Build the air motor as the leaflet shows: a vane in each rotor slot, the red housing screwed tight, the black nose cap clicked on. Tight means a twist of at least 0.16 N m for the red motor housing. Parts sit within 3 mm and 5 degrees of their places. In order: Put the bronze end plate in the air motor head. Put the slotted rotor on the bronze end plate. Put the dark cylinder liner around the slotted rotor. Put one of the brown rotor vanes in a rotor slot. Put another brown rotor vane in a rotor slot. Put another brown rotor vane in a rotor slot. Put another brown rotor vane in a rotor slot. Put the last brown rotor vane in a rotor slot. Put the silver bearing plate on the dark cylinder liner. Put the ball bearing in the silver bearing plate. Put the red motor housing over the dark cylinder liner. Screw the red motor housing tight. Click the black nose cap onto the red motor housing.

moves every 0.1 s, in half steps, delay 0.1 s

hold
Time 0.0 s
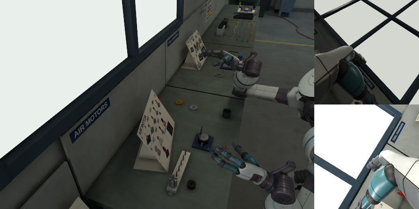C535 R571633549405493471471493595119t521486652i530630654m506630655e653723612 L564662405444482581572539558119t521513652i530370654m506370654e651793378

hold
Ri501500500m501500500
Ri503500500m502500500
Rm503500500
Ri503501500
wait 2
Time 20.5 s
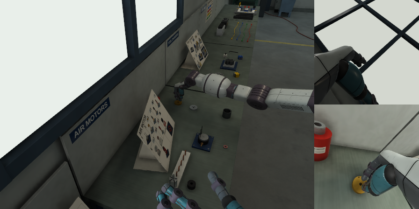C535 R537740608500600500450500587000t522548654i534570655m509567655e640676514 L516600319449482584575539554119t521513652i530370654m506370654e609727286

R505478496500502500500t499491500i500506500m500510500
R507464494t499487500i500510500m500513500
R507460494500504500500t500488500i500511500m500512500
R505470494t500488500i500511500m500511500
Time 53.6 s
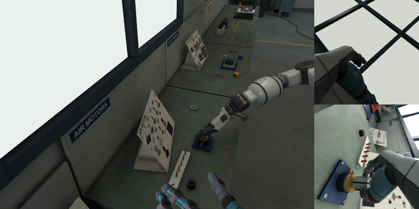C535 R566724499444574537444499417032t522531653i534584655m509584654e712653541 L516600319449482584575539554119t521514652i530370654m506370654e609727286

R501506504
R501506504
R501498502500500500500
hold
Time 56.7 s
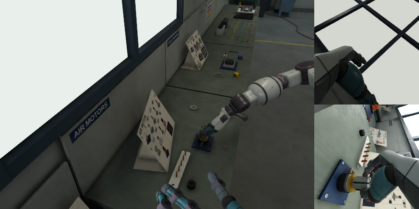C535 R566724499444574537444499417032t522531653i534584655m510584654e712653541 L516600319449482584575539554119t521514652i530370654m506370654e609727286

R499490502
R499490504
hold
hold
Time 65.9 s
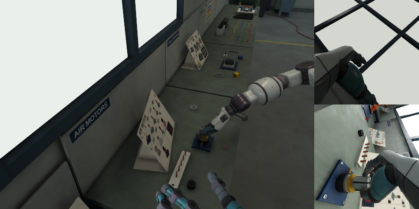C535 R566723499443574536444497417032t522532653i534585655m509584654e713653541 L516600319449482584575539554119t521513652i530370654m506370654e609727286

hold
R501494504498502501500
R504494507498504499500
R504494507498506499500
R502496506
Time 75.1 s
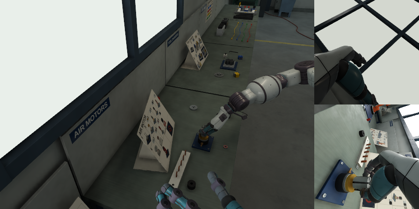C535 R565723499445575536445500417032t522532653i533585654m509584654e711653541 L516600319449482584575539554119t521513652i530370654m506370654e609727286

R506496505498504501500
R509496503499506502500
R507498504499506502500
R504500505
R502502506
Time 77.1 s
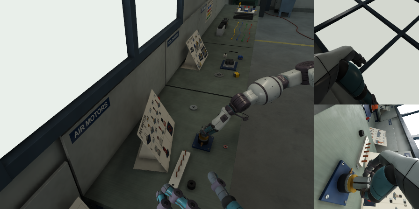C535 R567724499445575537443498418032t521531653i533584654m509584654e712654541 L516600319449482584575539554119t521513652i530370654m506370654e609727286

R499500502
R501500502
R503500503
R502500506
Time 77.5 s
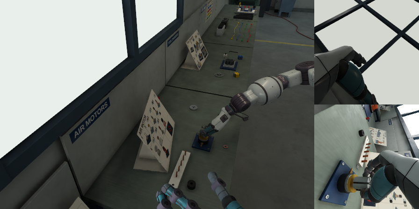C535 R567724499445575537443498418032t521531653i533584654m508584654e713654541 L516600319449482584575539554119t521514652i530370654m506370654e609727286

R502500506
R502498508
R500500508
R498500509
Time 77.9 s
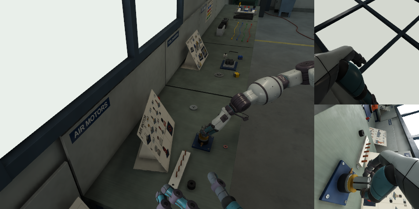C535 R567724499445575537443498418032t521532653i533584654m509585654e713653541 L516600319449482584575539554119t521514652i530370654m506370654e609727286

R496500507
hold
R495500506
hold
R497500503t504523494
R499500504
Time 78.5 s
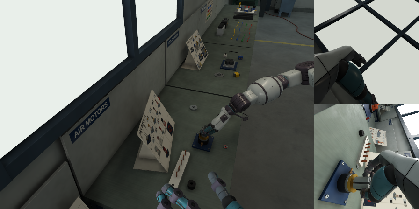C535 R567724499445575537443498418032t521532653i533584654m509584654e712654541 L516600319449482584575539554119t521514652i530370654m506370654e609727286

hold
R500500506
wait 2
R499494504
R499490504
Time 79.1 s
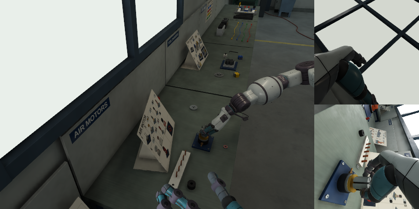C535 R567724499445575537443498418032t521532653i533584654m509584654e712653541 L516600319449482584575539554119t521513652i530370654m506370654e609727286

R499488504
hold
hold
hold
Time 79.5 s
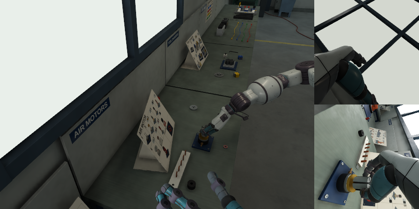C535 R567723499445575537443498418032t522532653i533584654m509584654e713653541 L516600319449482584575539554119t521513652i530370654m506370654e609727286

R499496504500502500500
R496496507
R494496508
hold
R497498509
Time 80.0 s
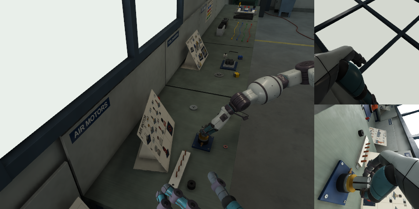C535 R567723499446576537443498418032t522531653i533584654m509584654e712653541 L516600319449482584575539554119t521514652i530370654m506370654e609727286

R497500509
R497502509
R497504509
R497506509
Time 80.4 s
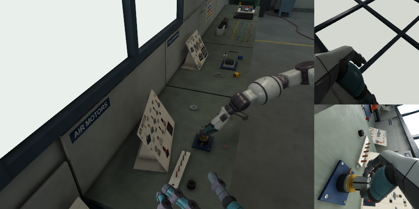C535 R566724499445575536443498418032t522531653i533584654m509584653e712654541 L516600319449482584575539554119t521513652i530370654m506370654e609727286

R498506509
R501498502500500500500
hold
hold
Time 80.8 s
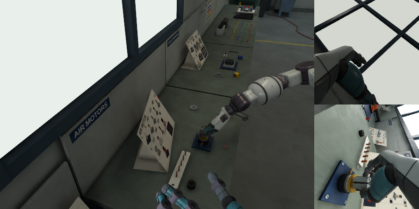C535 R567724499445575536443498418032t522531653i533584654m509584654e712653541 L516600319449482584575539554119t521513652i530370654m506370654e609727286

hold
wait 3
R497498503
R496500501
R498500501
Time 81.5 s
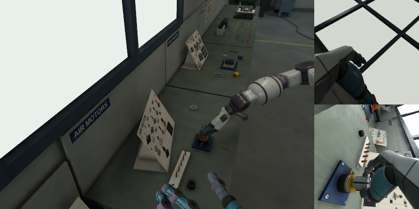C535 R566724499445575536443498418032t522531653i533584654m509583654e712654541 L516600319449482584575539554119t521513652i530370654m506370654e609727286

R500500500
R502498501
hold
R501500504
R501500504t501524493i498485496m500490497
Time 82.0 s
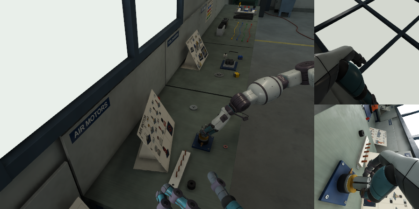C535 R567724499445575536443498418032t522531653i533584654m508583654e712654541 L516600319449482584575539554119t521513652i530370654m506370654e609727286

R500500506
hold
R497498505
R495500506
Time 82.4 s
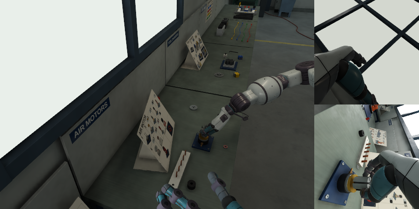C535 R567724499445575536443498418032t521532653i533584654m509584654e712653541 L516600319449482584575539554119t521514652i530370654m506370654e609727286

R495500504
R496500501
hold
R498500501
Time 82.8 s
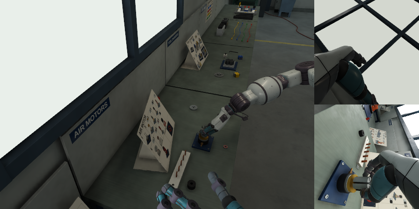C535 R566724499445575536443498418032t521531653i533584654m509584654e712654541 L516600319449482584575539554119t521514652i530370654m506370654e609727286

R501500502
hold
hold
R499494502
R501488502
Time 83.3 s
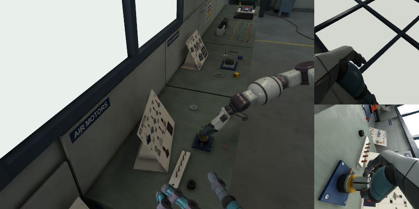C535 R566724499445575536443498418032t521531653i533584654m509584654e712654541 L516600319449482584575539554119t521514652i530370654m506370654e609727286

hold
hold
R499496502
hold
R499496502500500500500
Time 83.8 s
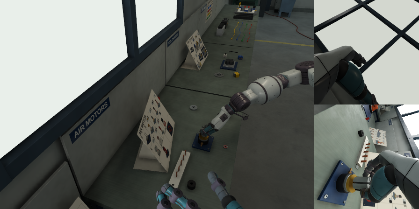C535 R566723499445576536443498418032t521532653i533584654m509584654e712653541 L516600319449482584575539554119t521514652i530370654m506370654e609727286

R501496502500492500500t503523494
R501496504500484500500
R502496506500478500500
R502498506500476500500
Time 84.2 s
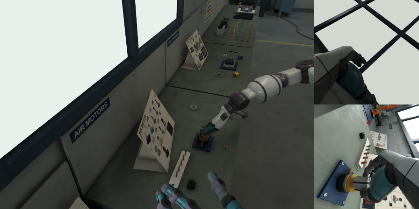C535 R567723500442576531451499413032t522531653i533584654m509584654e712651541 L516600319449482584575539554119t521514652i530370654m506370654e609727286

R501498504500476500500
R501498502500478500500
R498496501500484500500
R498496501498490501500
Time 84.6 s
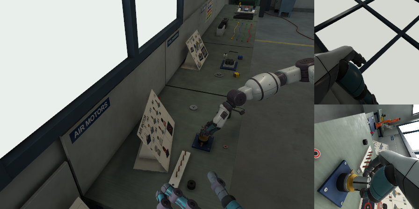C535 R567723500438575522465499406032t522531653i533584654m509583654e712649541 L516600319449482584575539554119t521514652i530370654m506370654e609727286

R500496500498494501500
R502498499500498500500
hold
hold
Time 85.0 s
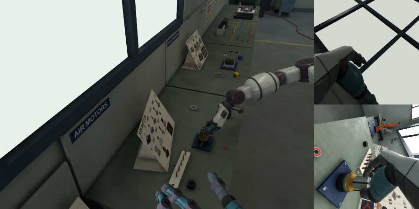C535 R567723500438576520467498405032t522531653i533584654m509583654e711650541 L516600319449482584575539554119t521513652i530370654m506370654e609727286

hold
R500498500502500499500
hold
R499500498502498499500
R499502498
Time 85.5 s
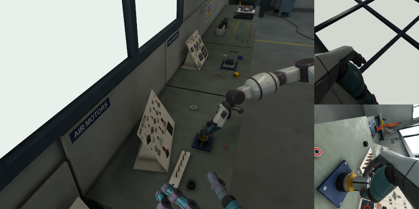C535 R566723500438575521468499405032t522531653i533584654m509583654e711650541 L516600319449482584575539554119t521513652i530370654m506370654e609727286

R500502500
R500502500
R502504499
R502504499
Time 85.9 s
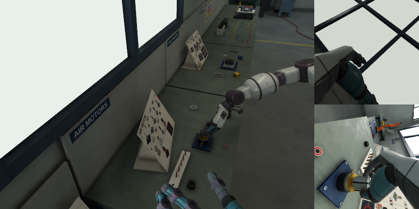C535 R566724500438575520468499405032t522531653i533584654m509583654e711650541 L516600319449482584575539554119t521513652i530370654m506370654e609727286

R502504499
R500502500
R502504499
R502502499
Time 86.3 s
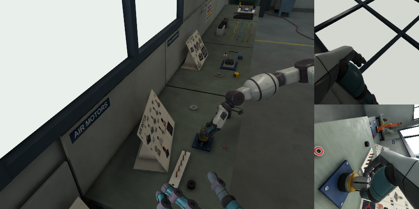C535 R566725500438575520468499405032t522531653i533584654m509583654e710651541 L516600319449482584575539554119t521514652i530370654m506370654e609727286

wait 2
R500502500t500512497i499492498m500495498
Rt501500500i500499500m500499500
Rt500499500i500501500m500501500
R500502500
Rt501500500i500501500m500501500
Rt500499500i500501500m500501500
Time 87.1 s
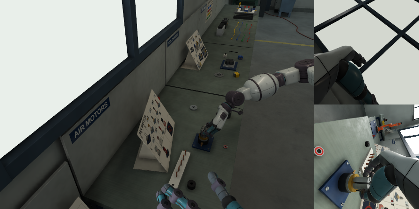C535 R566725500438575520468499405037t522529653i533586655m509585654e710651541 L516600319449482584575539554119t521514652i530370654m506370654e609727286

Rt500497500i500504500m500504500
Rt500497500i500504500m500504500
Ri500502500
Rt500499500
hold
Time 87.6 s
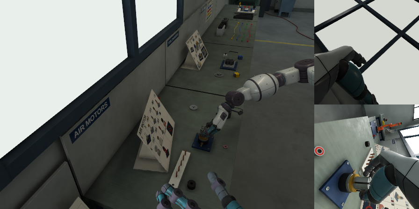C535 R566725500438575520468499405043t522526653i533590655m509589654e710651541 L516600319449482584575539554119t521513652i530370654m506370654e609727286

hold
R501500502500492500500
R501498504500482500500
R499500504500474500500e487506500
R499498504500472500500
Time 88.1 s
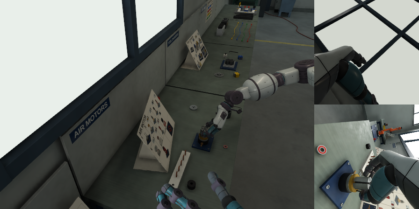C535 R566725500436575514479499402043t522526653i533590655m509589654e710652541 L516600319449482584575539554119t521514652i530370654m506370654e609727286

R499500504499472498500
R499500502499476498500
R498500501500486500500
hold
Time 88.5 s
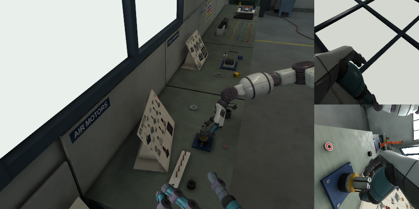C535 R566725500434575503495499400043t522526653i533589655m509589654e707654541 L516600319449482584575539554119t521513652i530370654m506370654e609727286

hold
R500498500
Rt500502500i500499500m500498500
Rt500505500i500495500m500495500
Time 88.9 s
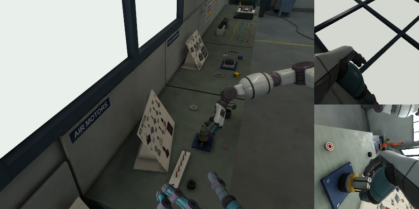C535 R566725500434575503495499400043t522526653i533589655m509589654e707654541 L516600319449482584575539554119t521514652i530370654m506370654e609727286

hold
Rt499505500i500495500m500495500
Rt499499500i501500500m500495500
Rt500502500i500498500m500499500
Rt501508498i500496499m500498498
Rt501514497i499494499m500496498
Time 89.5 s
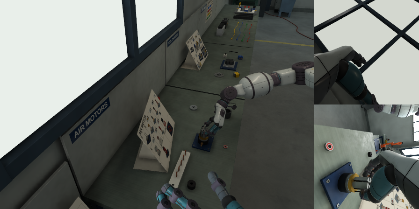C535 R566725500434575503495499400034t522530653i534585655m509584654e707654541 L516600319449482584575539554119t521513652i530370654m506370654e609727286

hold
Ri499493498m500494498
Rt501513497
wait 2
R500500500500508500500t501514497m500494498
R501500498500518500500
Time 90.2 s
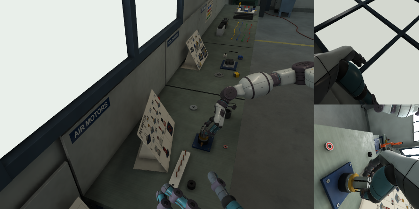C535 R566725500435576503495499400033t522530653i534585654m509584654e707654541 L516600319449482584575539554119t521514652i530370654m506370654e609727286

R501500496500528500500
R501500496500530500500
R501500496500528500500
R499500496501524502500
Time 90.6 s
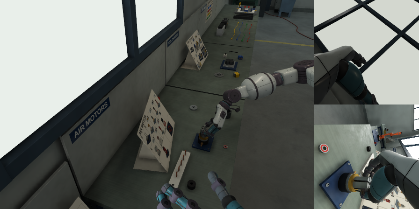C535 R566725500437576515476499403033t521530653i534584654m509584654e710651541 L516600319449482584575539554119t521513652i530370654m506370654e609727286

R499500498501514502500
hold
hold
Rt501511498i499495499m500495499
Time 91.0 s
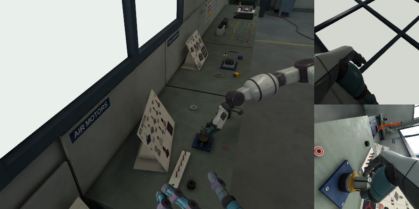C535 R566725500438575521468499405034t521530653i534585654m509584654e710650541 L516600319449482584575539554119t521513652i530370654m506370654e609727286

Rt500504500i500498500m500498500
Rt500499500i500501500m500501500
R500500500
Rt500499500i500501500
Ri500501500m500501500
Rt500497500i500503500m500503500
Rt500494500i500506500m500508500
Rt500495500
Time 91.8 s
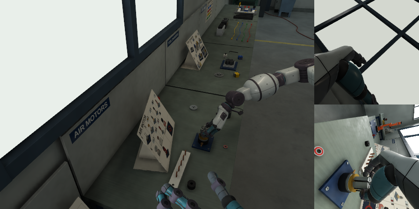C535 R566725500438575521468500405043t521526653i534589654m509589654e710650541 L516600319449482584575539554119t521514652i530370654m506370654e609727286

Rm500504500
hold
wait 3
R510486497t500497500i500503500m500503500
R521472492t500494500i500507500m500506500
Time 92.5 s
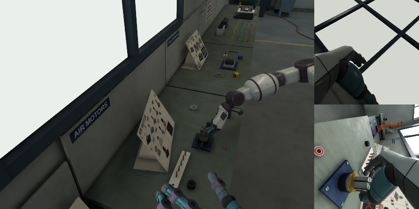C535 R567724499438575521468500405050t521522653i534593654m509593654e711650541 L516600319449482584575539554119t521513652i530370654m506370654e609727286

R526462490t500491500i500510500m500509500
R526464490t500491500i500509500m500509500
R525466493499500498500
R528468496499498496500
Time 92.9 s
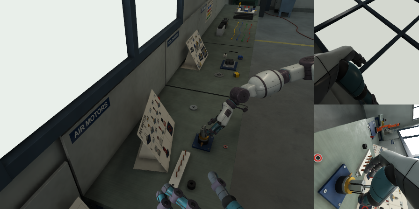C535 R572717498438575521467500405070t521513653i534604655m509604654e717645542 L516599319449482584575540554119t521514652i530370654m506370654e609727286

R538468516498492492500
R549472540496486487500
R558480568494482481500
R561492586493476475500e516476499
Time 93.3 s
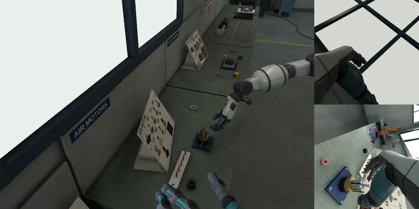C535 R582711505443581515476500403072t521512653i534604654m509604654e724640541 L516600319449482584575539554119t521514652i530370654m506370654e609727286

R559500599493472471500
R556506604495470468500
R554512605496468464500
R552514606499468463500
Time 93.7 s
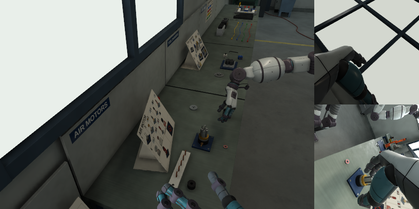C535 R595712525459591501497499400072t521512653i534604654m509604654e722639542 L516600319449482584575539554119t521513652i530370654m506370654e609727286

R548516607502468464500
R548520605504468463500e429518506
R547522603506470465500e426514505
R544520600509472468500
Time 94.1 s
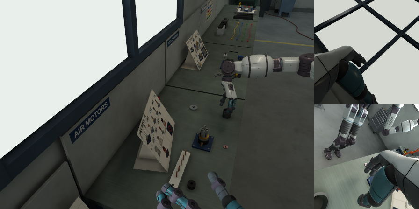C535 R606716547481598495520499402072t521512653i534604654m509604654e709643543 L516600319449482584575539554119t521514652i530370654m506370654e609727286

R541520590509476472500
R535520577508480477500
R529516562507486481500
R523512550506490486500
